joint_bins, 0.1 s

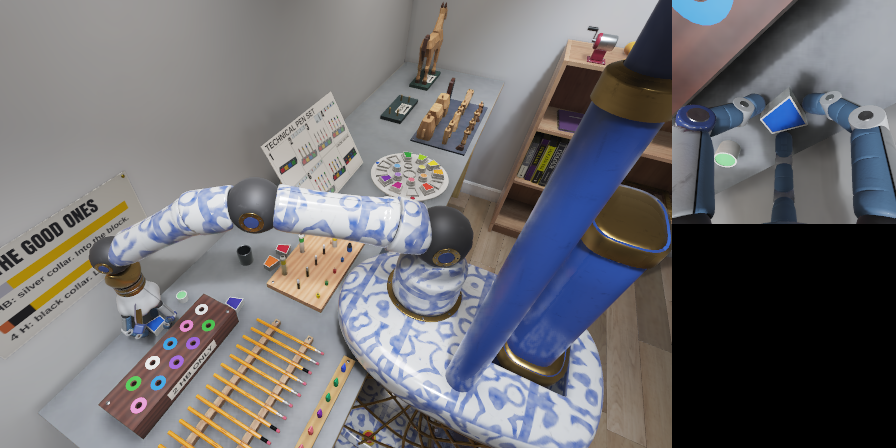R joints -28 72 3 48 -2 60 7, 611 307 26, 0 1 -100, 92 40 0, 40, tips 0 -28 147, 25 14 147, -24 14 146. Torso joints 580. Base. Camera 16 497 822, 33 -63 -70, -88 -48 2

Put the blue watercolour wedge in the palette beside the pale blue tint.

128 128 128 128 128 128 128 72 128 128 128 128 128 128 128 128 128 128 128 128 128
